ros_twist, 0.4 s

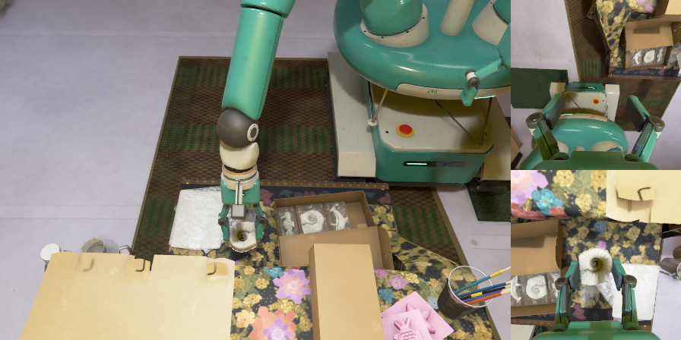R 572 -491 94, 35 2 -94, 8 -100 0, 52. L 470 -69 363, 0 0 -100, 0 -100 0, 96. Camera 996 -440 834, -62 -3 -78, -4 100 -1

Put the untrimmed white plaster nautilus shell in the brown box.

right_twist: {linear: {x: -0.098, y: 0.184, z: 0.008}, angular: {x: -0.02, y: -0.01, z: 0.11}}
right_gripper: {position: 0.043}
left_twist: {linear: {x: 0.000, y: 0.000, z: 0.000}, angular: {x: 0.00, y: 0.00, z: 0.00}}
left_gripper: {position: 0.096}
